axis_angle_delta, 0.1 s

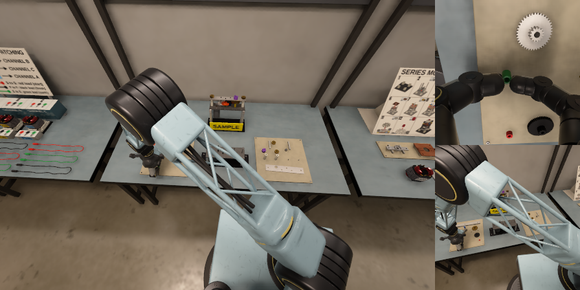R 417 624 891, 7 1 -100, 99 12 7, 5, tips 0 -16 158, 30 119 162, 0 13 159, -30 119 161. Base. Camera 11 217 1790, 56 10 -82, 17 -99 0

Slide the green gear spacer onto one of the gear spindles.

position: 0.7 -2.0 3.1; gripper: 0.0; thumb: 0.0 0.3 -0.2; index: 0.0 -0.6 0.5; middle: 0.0 -0.6 -0.2; ring: 0.0 -0.8 0.6
